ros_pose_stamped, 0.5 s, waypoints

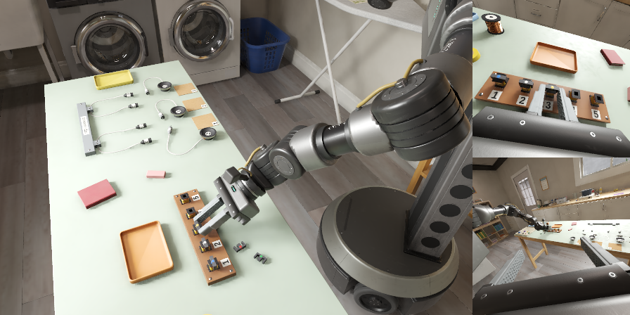R 439 -97 315, 15 98 -14, 99 -15 -3, 110. L 507 676 31, 58 58 -58, 71 -71 0, 24. Camera 258 1101 654, 28 -70 -66, -93 -37 0
right_pose: {position: {x: 0.4386, y: -0.0968, z: 0.3146}, orientation: {x: -0.579, y: -0.485, z: -0.491, w: 0.435}}
right_gripper: {position: 0.1100}
left_pose: {position: {x: 0.5065, y: 0.6763, z: 0.0312}, orientation: {x: -0.820, y: -0.340, z: -0.426, w: 0.175}}
left_gripper: {position: 0.0242}

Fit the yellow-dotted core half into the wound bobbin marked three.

right_pose: {position: {x: 0.4388, y: -0.0967, z: 0.3145}, orientation: {x: -0.579, y: -0.484, z: -0.491, w: 0.435}}
left_pose: {position: {x: 0.5066, y: 0.6763, z: 0.0294}, orientation: {x: -0.819, y: -0.340, z: -0.428, w: 0.175}}
left_gripper: {position: 0.0372}
